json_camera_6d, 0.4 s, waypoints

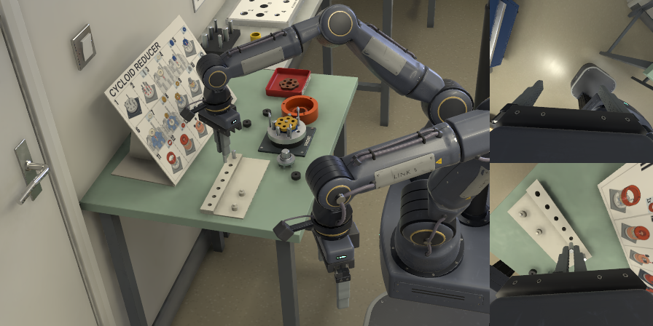R -54 -36 1856, 9 79 60, -66 -40 63, 9. L 159 206 1330, 9 79 61, -19 -59 79, 110. Base. Camera 1186, -9 -79 -61
{"right": {"position": [-0.054, -0.036, 1.856], "rotation": [-0.741, 0.459, -0.490, -0.665, -0.403, 0.629], "gripper": 0.009}, "left": {"position": [0.159, 0.206, 1.330], "rotation": [-0.978, 0.186, -0.094, -0.187, -0.590, 0.786], "gripper": 0.110}, "base": [0.000, 0.000, 0.000]}

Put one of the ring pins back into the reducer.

{"right": {"position": [-0.017, -0.102, 1.839], "rotation": [-0.741, 0.460, -0.488, -0.665, -0.403, 0.629], "gripper": 0.000}, "left": {"position": [0.159, 0.206, 1.330], "rotation": [-0.978, 0.186, -0.094, -0.187, -0.589, 0.786], "gripper": 0.110}, "base": [0.000, 0.000, 0.000]}
